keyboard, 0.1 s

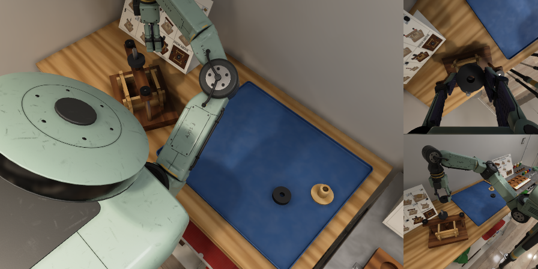R -134 744 882, 0 100 0, 7 0 -100, 56. Base. Camera 1046, 2 82 57, 100 -2 0

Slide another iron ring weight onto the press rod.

> a18 x14
